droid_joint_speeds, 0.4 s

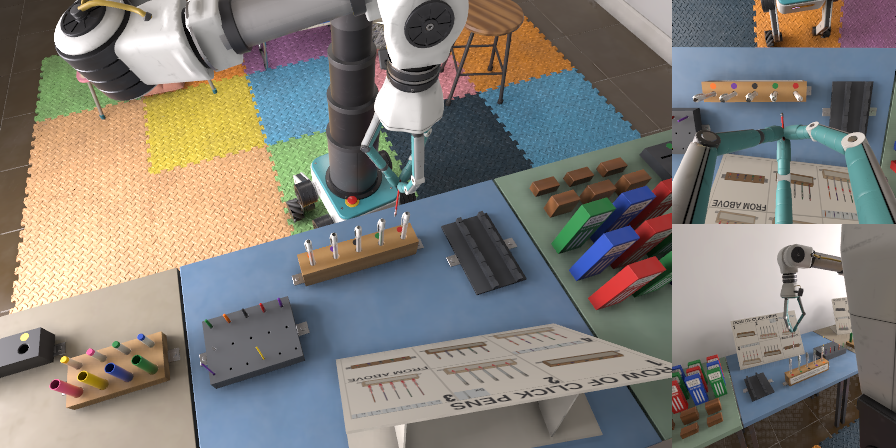R joints 69 47 -68 123 82 -102 20, 490 -159 1033, -2 3 -100, 62 78 1, 0, tips 0 -6 199, 5 3 200, -6 4 199. Torso joints 447. Camera 827 -406 1556, -50 20 -84, 43 90 -4

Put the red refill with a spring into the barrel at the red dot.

[0.01, -0.11, -0.06, 0.00, -0.03, 0.02, 0.10, 1.00, 0.000, 0.000, 0.000, 0.000, 0.000, 0.000, 0.000, 0.000, 0.000, 0.001]
